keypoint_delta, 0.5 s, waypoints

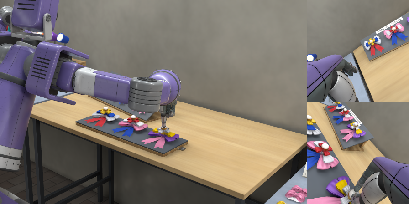R 59 604 1550, 0 100 0, 15 0 99, 0, tips 15 36 124, 16 57 126, 6 43 74, -10 40 66. L -542 440 1927, 0 100 0, -62 0 -79, 96, tips 15 12 123, 21 -106 124, 4 -106 125, -13 -107 122. Base. Camera 690, 1 32 95, 100 -3 0

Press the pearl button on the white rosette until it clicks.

R498520498500500500500500500t501506498i501493498m500500497r500500497 L500500500 B499501500
